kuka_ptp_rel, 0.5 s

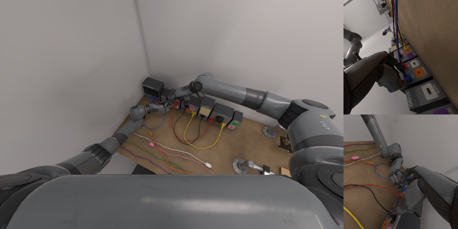R joints 51 50 -65 98 87 -45 -29, 555 -50 980, -1 5 -100, 23 97 5, 25, tips 17 18 108, 27 75 109, 6 44 75, -13 40 67. L joints 21 18 -35 48 -40 53 -24, 614 32 907, 84 -51 -20, 50 86 -10, 15, tips 20 -27 124, 25 -68 126, 6 -49 119, -12 -33 68. Torso joints 807. Base. Head 0 58. Camera 118 -1 1547, 53 0 -85, 0 -100 0

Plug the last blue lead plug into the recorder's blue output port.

R: PTP_REL {A1 -0.05, A2 0.17, A3 -0.01, A4 0.30, A5 -0.13, A6 0.07, A7 0.17}
R: GRIP(18.4)
R: SET_thumb({thumb_x 0.5, thumb_y 4.8, thumb_z 0.0})
R: SET_index({index_x -0.9, index_y -4.4, index_z 0.1})
L: PTP_REL {A1 -1.62, A2 1.33, A3 -0.08, A4 3.14, A5 -0.31, A6 -0.79, A7 0.81}
L: GRIP(17.1)
L: SET_index({index_x 0.1, index_y -4.5, index_z -1.8})
